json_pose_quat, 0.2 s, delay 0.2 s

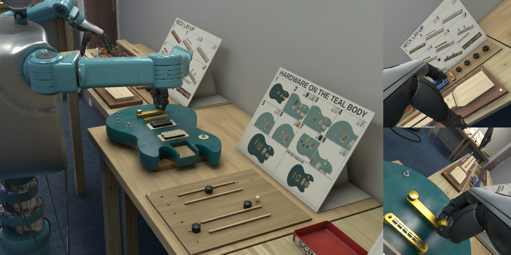R 502 -60 945, 0 -2 -100, 3 100 -2, 9, tips 15 35 123, 24 59 125, 7 59 124. L 420 318 1049, 0 0 -100, -100 0 0, 96, tips 15 12 123, 21 -106 124, 4 -106 125. Base. Camera -294 -1509 1612, 49 77 -41, 85 -53 1
{"right": {"position": [0.502, -0.060, 0.945], "rotation": [0.001, -0.016, -1.000, 0.010], "gripper": 0.009, "thumb": [0.015, 0.035, 0.123], "index": [0.024, 0.059, 0.125], "middle": [0.007, 0.059, 0.124]}, "left": {"position": [0.420, 0.318, 1.049], "rotation": [0.001, -0.707, 0.708, -0.002], "gripper": 0.096, "thumb": [0.015, 0.012, 0.123], "index": [0.021, -0.106, 0.124], "middle": [0.004, -0.106, 0.125]}, "base": [0.000, 0.000, 0.000]}

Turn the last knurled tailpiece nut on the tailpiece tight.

{"right": {"position": [0.502, -0.060, 0.946], "rotation": [0.004, -0.301, -0.954, 0.003], "gripper": 0.000, "thumb": [0.016, 0.046, 0.120], "index": [0.023, 0.052, 0.123], "middle": [0.006, 0.056, 0.123]}, "left": {"position": [0.420, 0.318, 1.048], "rotation": [0.001, -0.707, 0.707, -0.002]}}
